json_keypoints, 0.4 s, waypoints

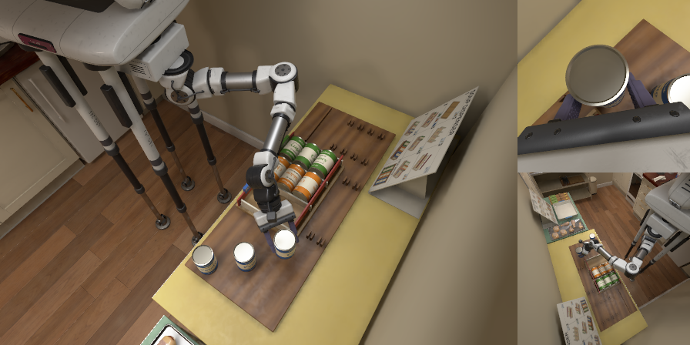R 764 -332 135, 50 -42 -75, -68 -73 -4, 65. Base. Camera 905 -682 1093, -28 48 -83, 91 42 -6
{"arm": {"points": [703.3, -281.5, 225.9, 792.4, -301.2, 137.2, 734.8, -363.4, 133.8]}, "base": [0.0, 0.0, 0.000]}

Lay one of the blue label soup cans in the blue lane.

{"arm": {"points": [689.5, -272.9, 268.4, 760.5, -275.3, 164.7, 699.0, -316.1, 150.8]}}
